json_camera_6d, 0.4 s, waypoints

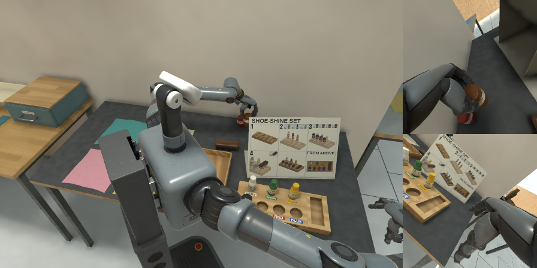R 618 304 865, 5 63 78, 7 -78 62, 96, tips 17 -13 122, 29 106 123, 6 107 125, -18 107 121. L 260 -104 1398, 4 75 66, -97 19 -16, 38, tips 17 -19 124, 26 -74 125, 6 -73 125, -13 -42 57. Base. Camera 994, -3 -75 -66
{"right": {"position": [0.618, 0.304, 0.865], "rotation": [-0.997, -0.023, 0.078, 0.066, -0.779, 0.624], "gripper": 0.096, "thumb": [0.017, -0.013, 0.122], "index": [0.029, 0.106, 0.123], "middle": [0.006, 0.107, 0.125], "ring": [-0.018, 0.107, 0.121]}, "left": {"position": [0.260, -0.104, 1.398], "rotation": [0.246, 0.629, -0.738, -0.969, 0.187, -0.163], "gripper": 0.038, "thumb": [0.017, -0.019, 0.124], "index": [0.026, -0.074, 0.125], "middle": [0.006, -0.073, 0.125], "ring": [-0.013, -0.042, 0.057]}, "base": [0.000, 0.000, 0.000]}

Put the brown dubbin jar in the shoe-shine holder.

{"right": {"position": [0.618, 0.304, 0.865], "rotation": [-0.997, -0.022, 0.079, 0.067, -0.779, 0.624], "gripper": 0.096, "thumb": [0.017, -0.013, 0.122], "index": [0.029, 0.106, 0.124], "middle": [0.006, 0.107, 0.125], "ring": [-0.018, 0.107, 0.121]}, "left": {"position": [0.214, -0.095, 1.389], "rotation": [0.294, 0.615, -0.732, -0.955, 0.213, -0.206], "gripper": 0.023, "thumb": [0.018, -0.035, 0.121], "index": [0.025, -0.065, 0.123], "middle": [0.006, -0.065, 0.122], "ring": [-0.013, -0.041, 0.057]}, "base": [-0.002, 0.000, 0.000]}
